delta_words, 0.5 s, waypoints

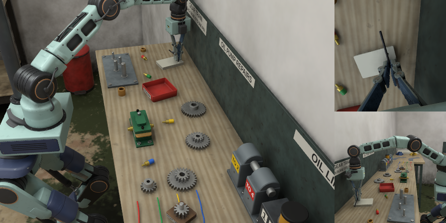R 45 776 1473, 0 100 1, 89 0 46, 5. Base. Camera 814, 0 60 80, 100 0 0

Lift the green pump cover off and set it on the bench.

R down 2 tipaway 0 open 47 B500500500
